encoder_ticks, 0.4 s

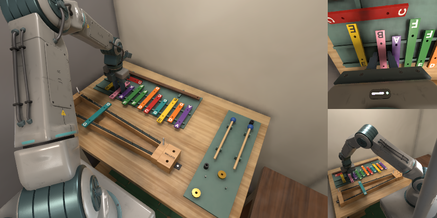R joints -49 49 -21 89 23 46 16, 530 323 843, -1 0 -100, 3 -100 0, 28. Torso joints 515. Camera 67 -213 1436, 58 36 -73, 53 -85 1
1493,2609,1803,3066,2308,2573,2230,28,515

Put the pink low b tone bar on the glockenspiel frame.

1493,2609,1804,3066,2308,2573,2230,13,515
